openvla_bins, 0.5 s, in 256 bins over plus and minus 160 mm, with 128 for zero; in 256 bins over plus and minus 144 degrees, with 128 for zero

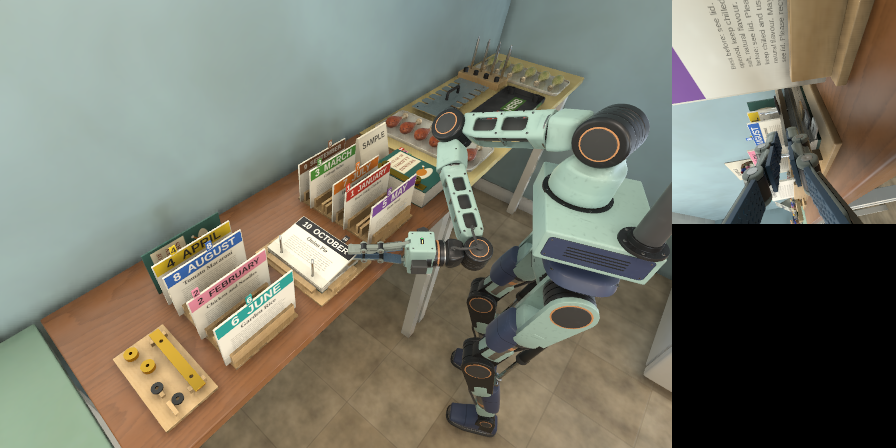R 50 68 946, -99 -1 11, 8 64 77, 11. Base. Camera 744, 2 -72 -69

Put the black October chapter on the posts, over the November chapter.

136 128 128 128 128 128 24 128 128 128
